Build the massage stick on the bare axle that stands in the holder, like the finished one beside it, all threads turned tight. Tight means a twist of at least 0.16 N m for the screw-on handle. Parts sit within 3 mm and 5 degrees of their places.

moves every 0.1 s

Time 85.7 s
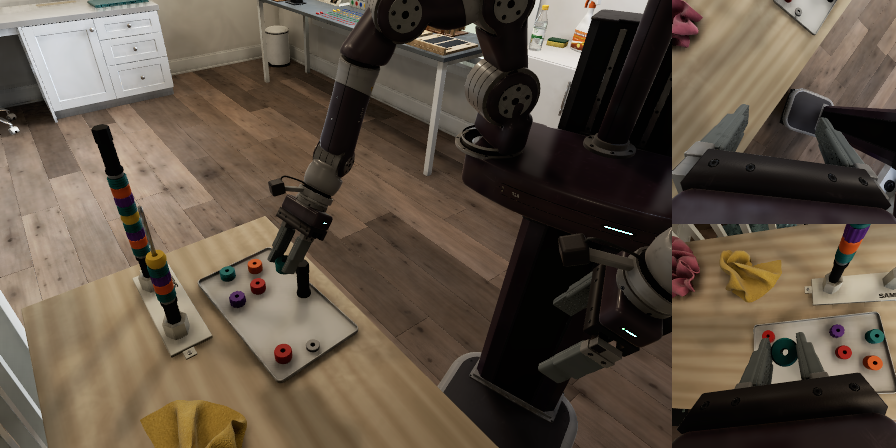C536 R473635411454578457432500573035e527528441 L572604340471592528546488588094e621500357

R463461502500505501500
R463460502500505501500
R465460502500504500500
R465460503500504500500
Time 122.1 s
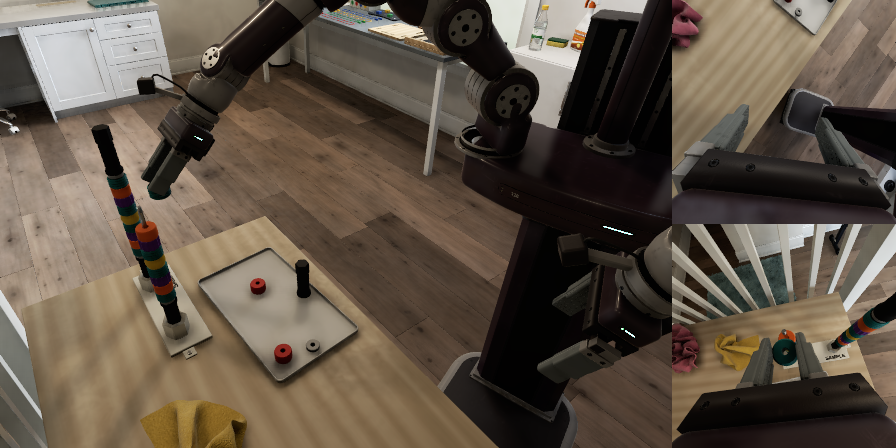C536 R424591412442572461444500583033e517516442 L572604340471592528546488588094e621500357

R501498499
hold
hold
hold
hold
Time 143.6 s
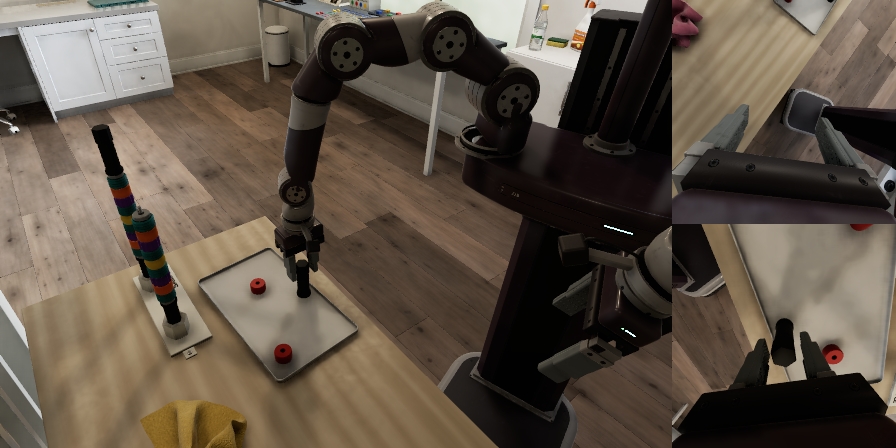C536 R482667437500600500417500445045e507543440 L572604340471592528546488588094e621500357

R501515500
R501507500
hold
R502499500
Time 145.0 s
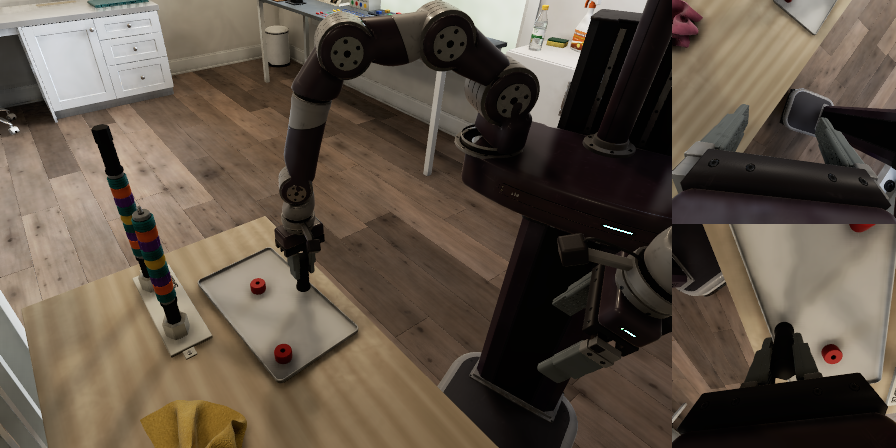C536 R482663437500600500418500443027e507541440 L572604340471592528546488588094e621500357

R497468498500488500500
R495477498500484499500
R494482498499482499500
R494482498499482500500
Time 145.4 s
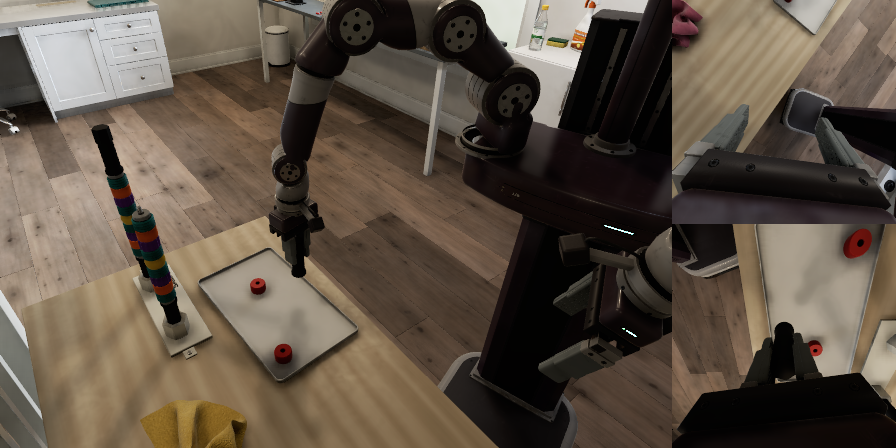C536 R480652436500600500432500426027e510533440 L572604340471592528546488588094e621500357

R495482498500483500500
R496481498500483500500
R496482498500482500500
R495482498500482500500
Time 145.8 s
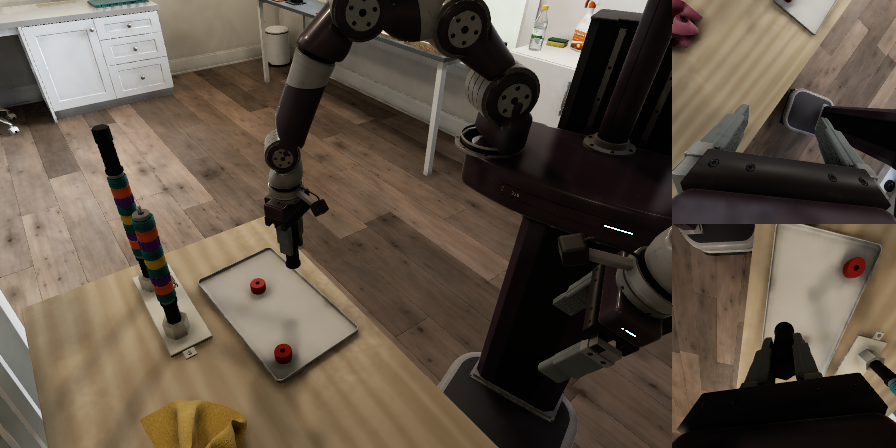C536 R477644435500600500454500411027e512527440 L572604340471592528546488588094e621500357

R495482498500482500500
R494482498499483500500
R495483498499484500500
R496485498500486500500
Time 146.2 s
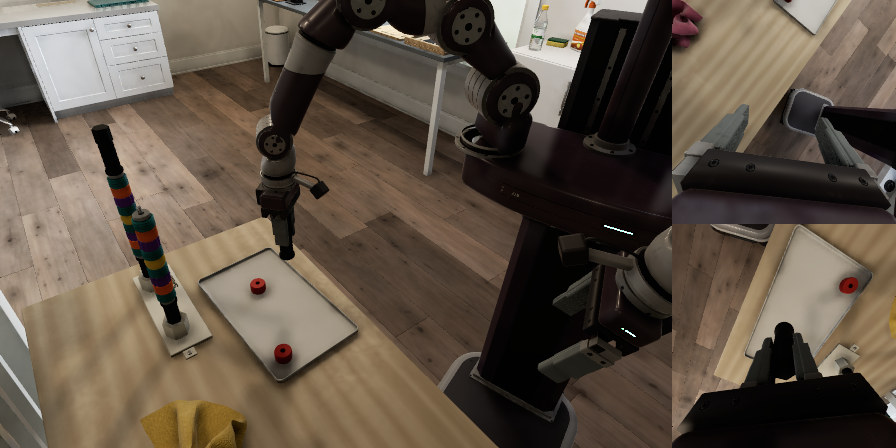C536 R475637434500600500479500402027e514523440 L572604340471592528546488588094e621500357

R498489498500490500500
R500494499500495500500
R501497500
hold
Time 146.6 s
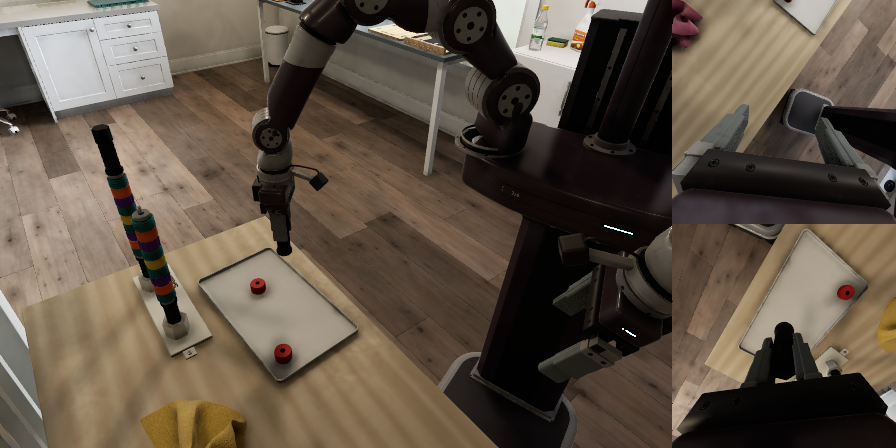C536 R474634433500600500488500401027e515522439 L572604340471592528546488588094e621500357

hold
B501499500
B507494500
B518486500
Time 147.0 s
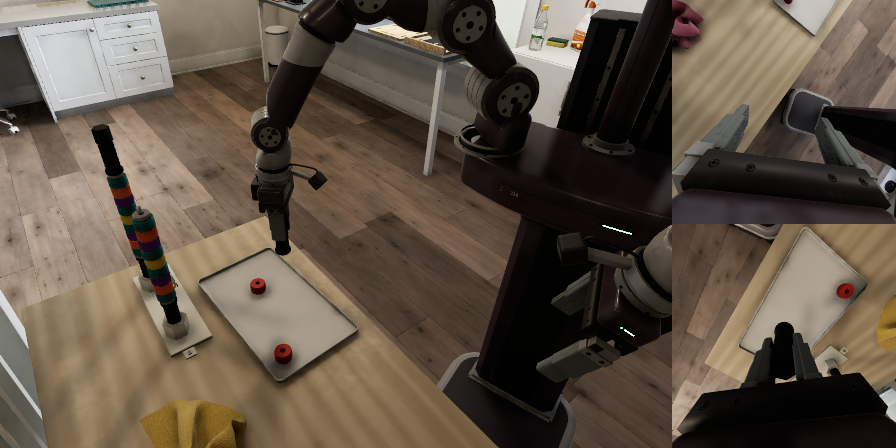C536 R473634433500600500488500401027e513522439 L572604340471591528546488588094e619500357

B530476501
B538469501
B542466500
B541467500
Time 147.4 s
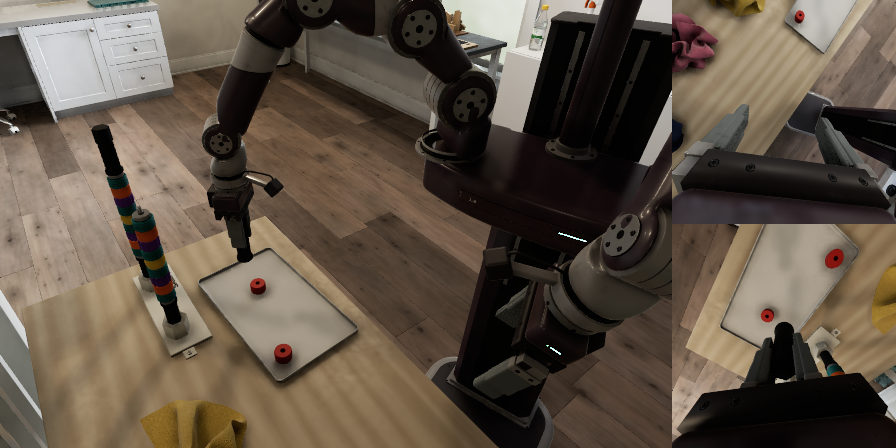C536 R450635427501600500488500401027e495522434 L549605334471592528546488588094e601500352

B535472501
B524481501
B511491500
hold
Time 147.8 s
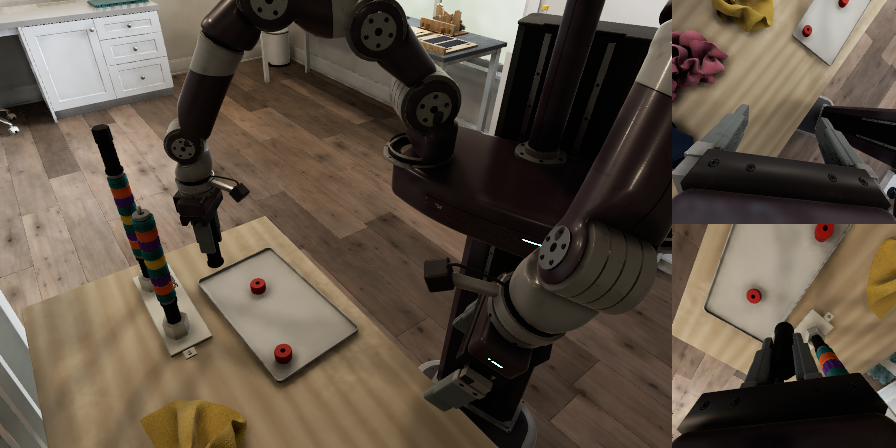C536 R439635424501600500488500401027e481521431 L538605331471592528546488588094e587499349

hold
hold
R497501499500499500500
hold
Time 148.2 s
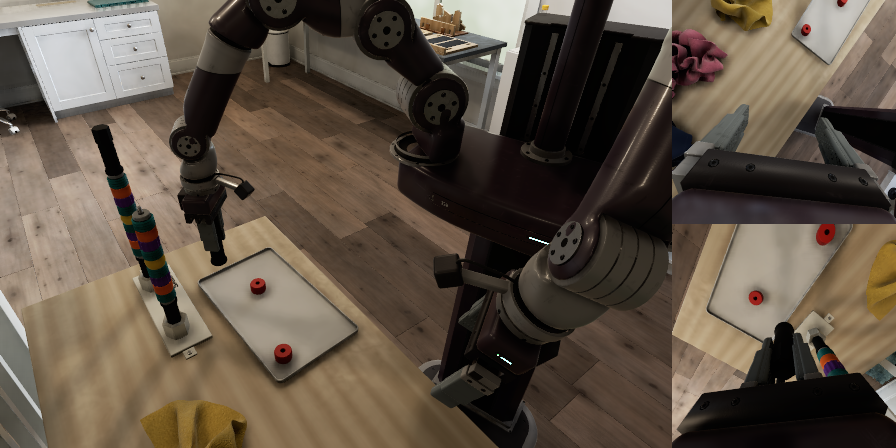C536 R441634425500600500489500401027e481522431 L539604332471591528546488588094e587500349

hold
hold
hold
hold
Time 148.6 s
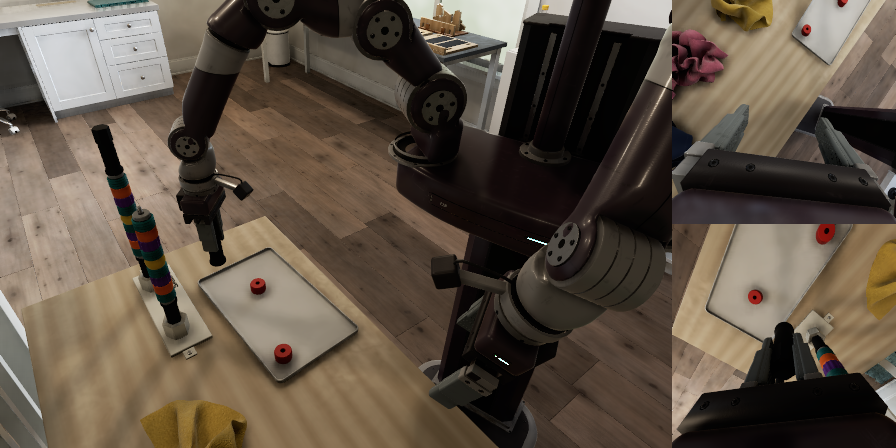C536 R440634425500600500489500401027e481522431 L539604331471592528546488588094e587499349

hold
R500497500 L500497500
R501491500e500493500 L501492500e500493500
R502485500e499486500 L502486500e499486499
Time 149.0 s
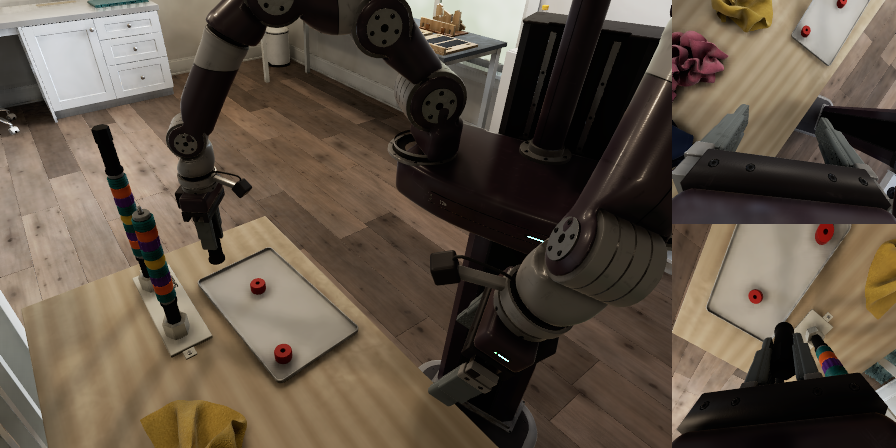C536 R440632425500600500489500401027e482521431 L538602331471592528546488588094e587498349

R502480500e499481500 L502480500e499481499
R502476500e501479500 L502476500e500479501
R501472500e502476500 L502473500e502477502
R501475500e501477500 L502476500e501478501
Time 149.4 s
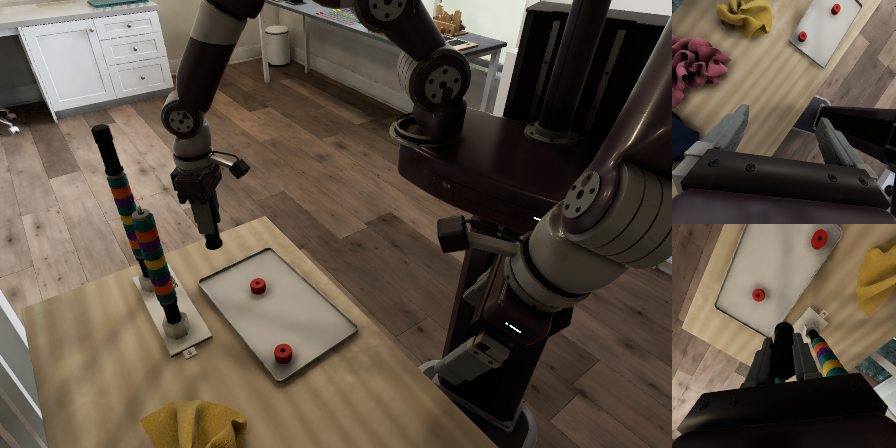C536 R440622425500600500489500401027e482511431 L539592331471592528546488588094e588489350

R501478501e500480500 L501479500e499480500
R501479500e500480500 L501479500e499480500
R501477500e500479500 L501478500e500479500
R502477500e500479500 L502478500e500480500
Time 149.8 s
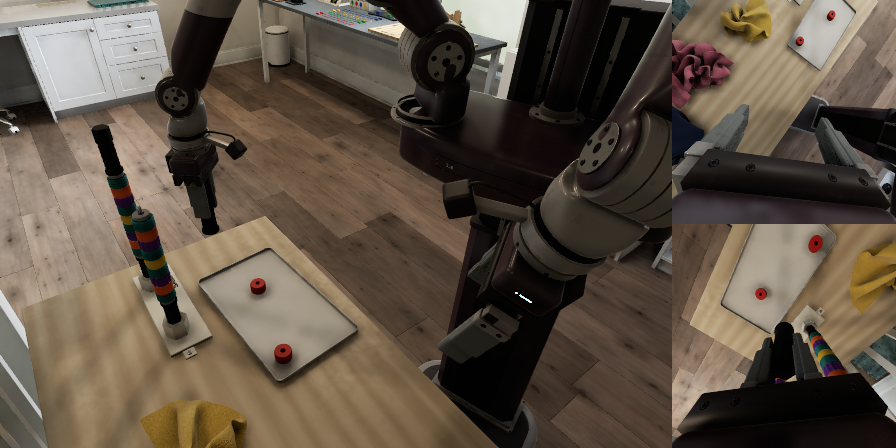C536 R440613425500600500489500401027e482502431 L539583331471592528546488588094e588480350

R502479501e500480500 L502480501e499481499
R502479500e499481500 L502480501e499480499
R501479500e499480500 L501479500e499480499
R501479500e499481500 L501479500e499480499
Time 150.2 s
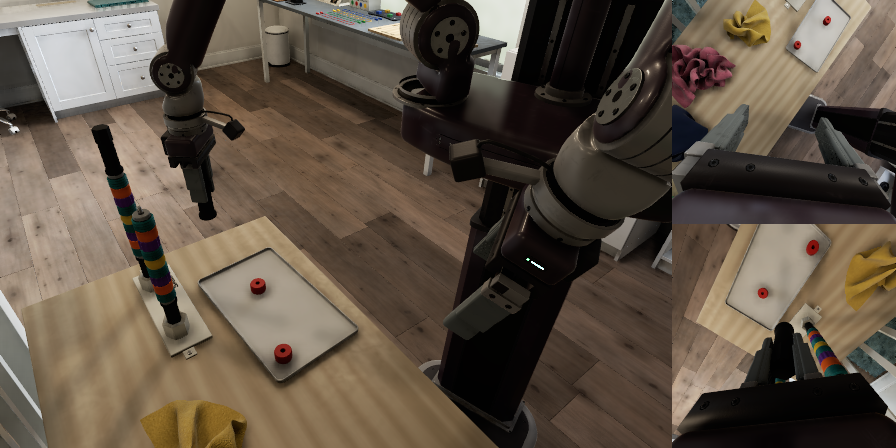C536 R440604425500600500489500401027e482493431 L539574331471592528546488588094e588471350

R502479500e499480500 L502479500e499480499
R502477500e500479500 L502478500e500479500
R502478500e500480500 L502479500e500480500
R501478501e500480500 L502479501e499480500
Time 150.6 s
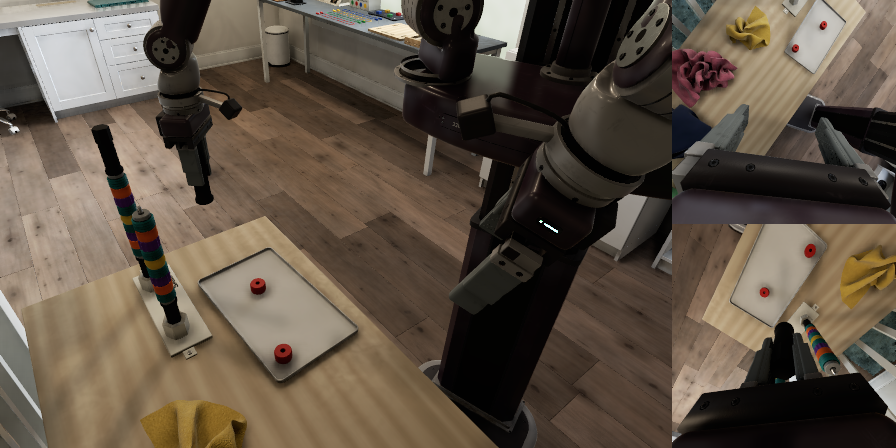C536 R440595425500600500489500401027e482484431 L539565331471592528546488588094e588462350

R501481501e498482500 L502482501e498481498
R502487500e497486499 L502487500e497485496
R502493500
L501498500
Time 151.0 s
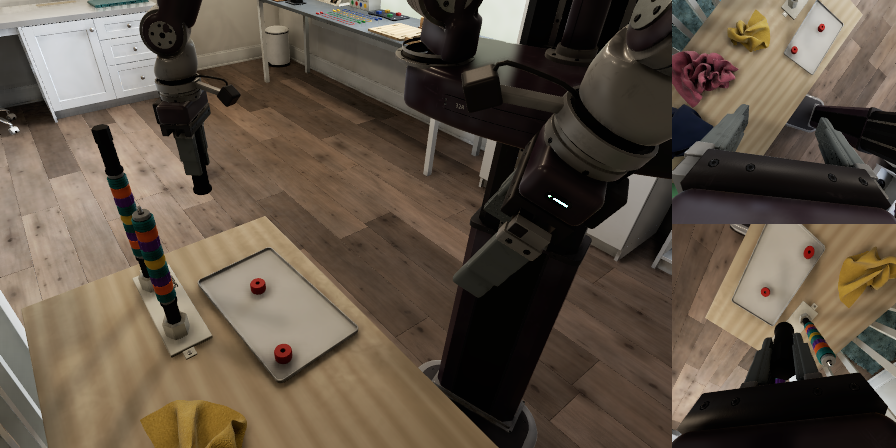C536 R440591425500600500489500401027e481478431 L539561331471592528546488588094e587456349

hold
hold
hold
R502498500500477500500
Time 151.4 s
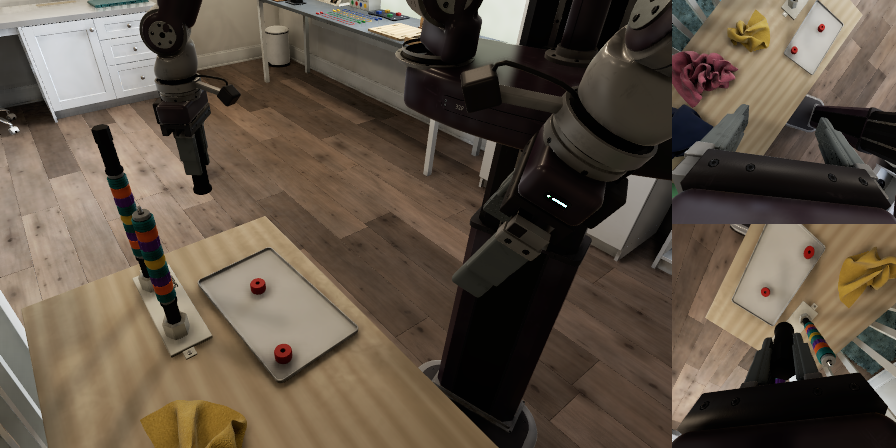C536 R440591425500600500494500400027e481478431 L539561331471592528546488588094e587456349

R501499500499455500500
R501499500499447500500 L502499500
R502498500499447500500
R502498500499447501500
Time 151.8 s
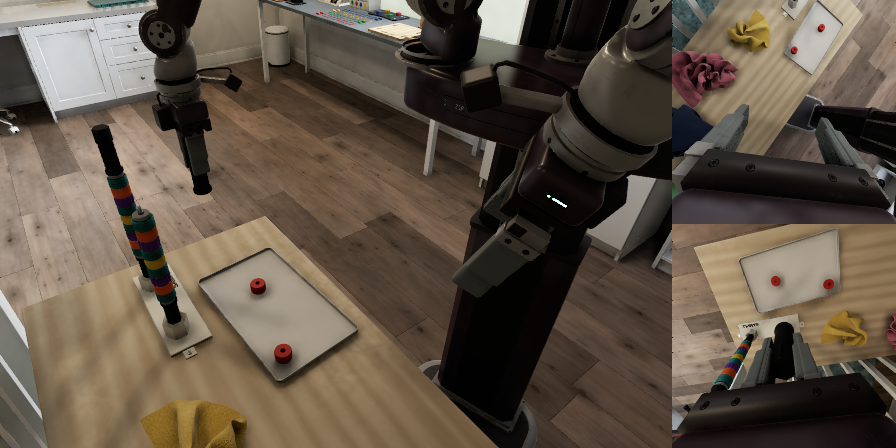C536 R440591425500600500566500425027e481478431 L539561331471592528546488588094e587456349

R502498500499446501500
R502498501500445500500
R501498500500448500500
R498497497499465500500
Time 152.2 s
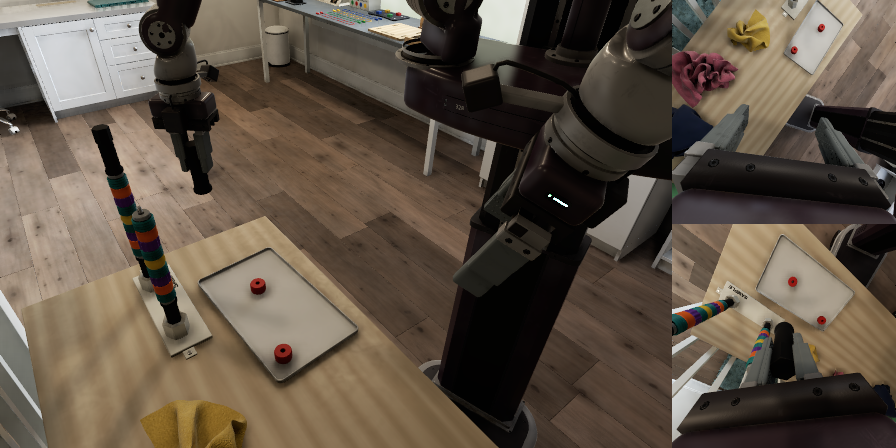C536 R440590425500600500600500491027e481478431 L539561331471592528546488588094e587456349

R495495494499482501500
R491492490500487501500
R488490486500484500500
R487489484500482500500
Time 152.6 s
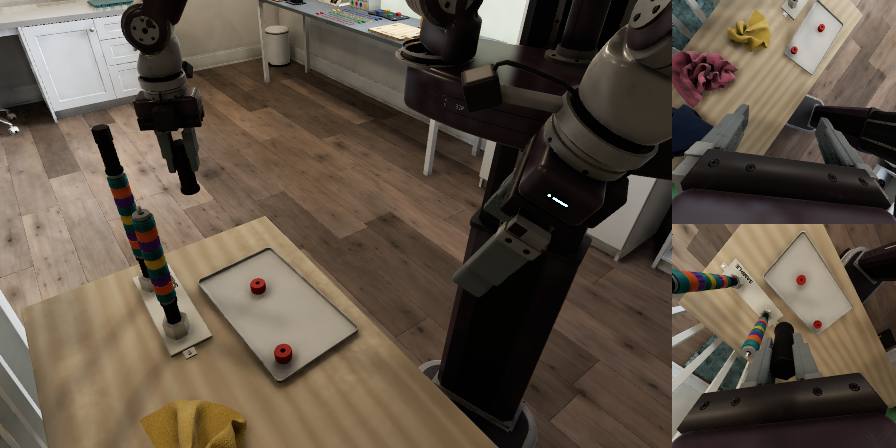C536 R436588421500600500599500512027e481479429 L539561331471592528546488588094e587456349

R486489484499482501500
R483491481499483501500
R481493479499483500500
R480496478500484500500
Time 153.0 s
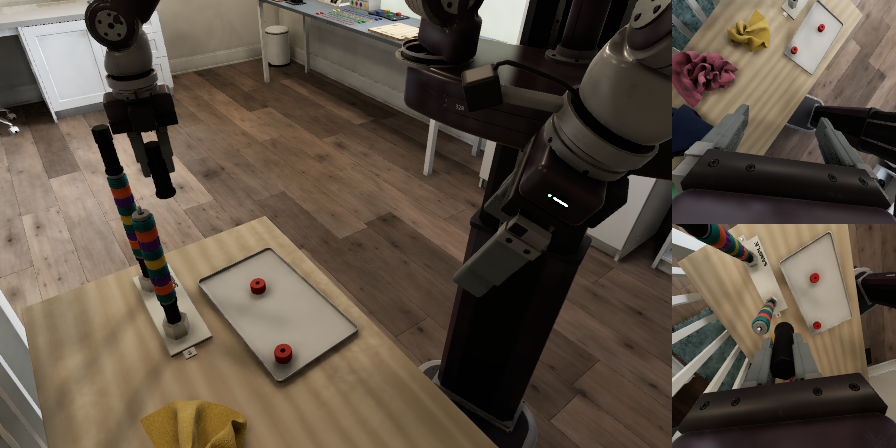C536 R427584411500600500591500540027e479482424 L539561331471592528546488588094e587456349

R480498478500486501500
R485499483500490501500
R492498490499494501500
R497498496499497500500
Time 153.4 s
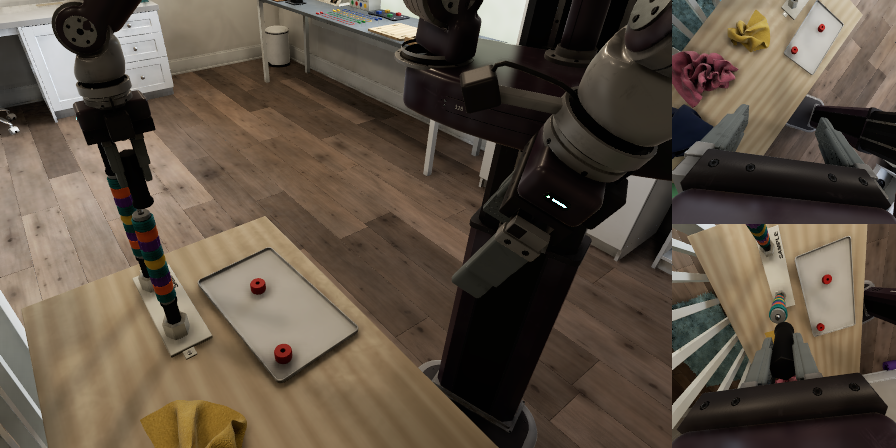C536 R421584405500600500585500552027e476488421 L538561331471592528546488588094e587456349

R500498498
hold
hold
hold
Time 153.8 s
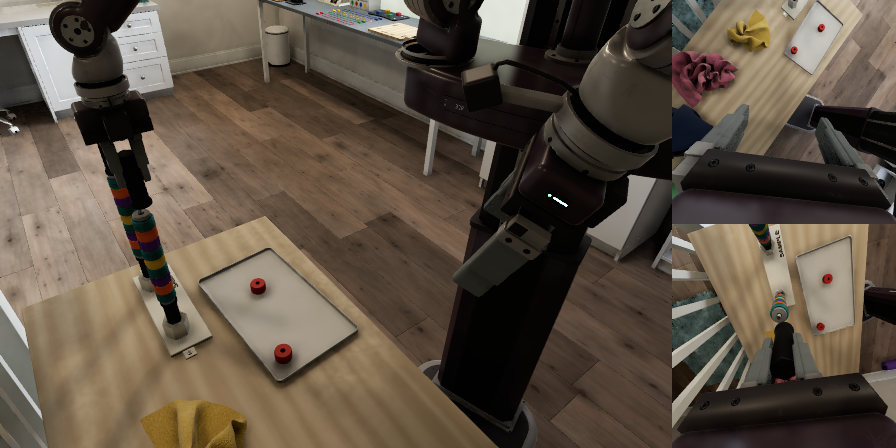C536 R421584404500600500585500553027e476489420 L539561331471592528546488588094e587456349

hold
hold
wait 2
R497500505500499500500
R492502509
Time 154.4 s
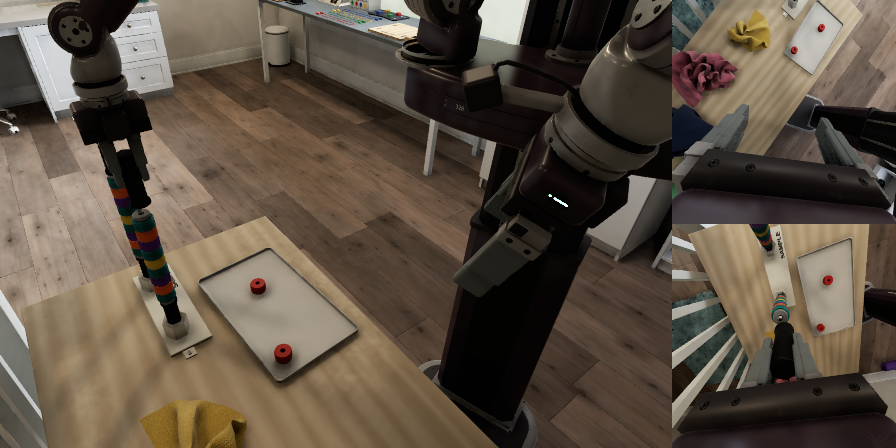C536 R419585406500600500585500553027e475489421 L539561331471592528546488588094e587456349

R492504509
R495505507
R499504503
R501504501
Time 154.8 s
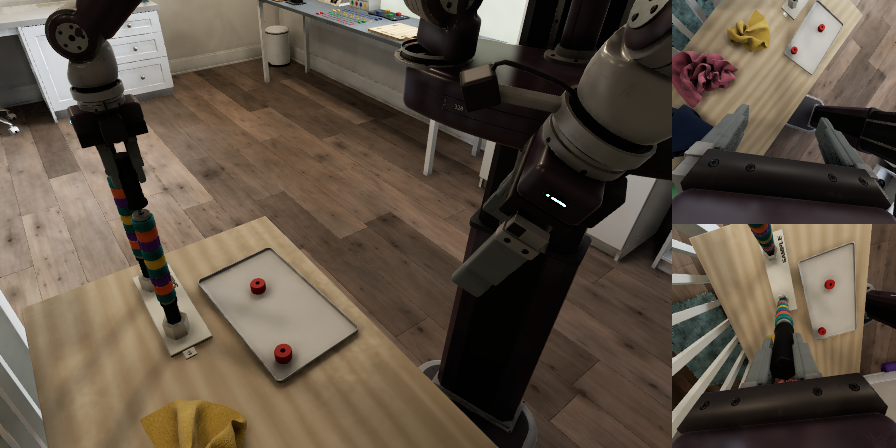C536 R417587408501600500585500553027e473493422 L538561331471592528546488588094e587456349

R502504500500500501500
R502504500
R502502500
hold
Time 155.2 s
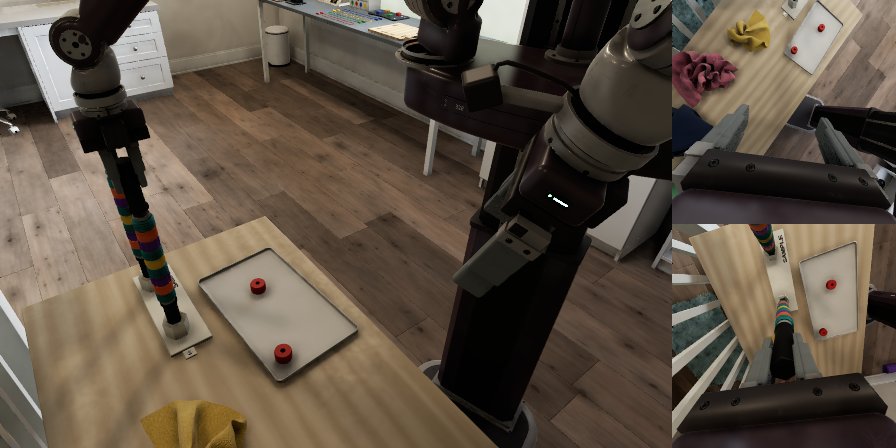C536 R417589408500600500585500553027e473494422 L539561331471592528546488588094e587456349

hold
hold
R502499500500504500500
R502499500500523500500
R502499501501542500500
